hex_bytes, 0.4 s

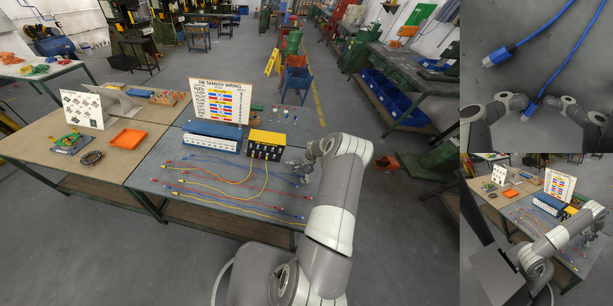R 470 886 583, 1 100 0, -29 0 96, 21, tips 0 -24 158, 30 124 157, 0 21 160, -30 125 157. Base. Camera 890, 0 74 67, 100 0 0

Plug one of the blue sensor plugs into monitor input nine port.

800800800800800800EBA8008447F98008008008007BF7F2800800800800800800
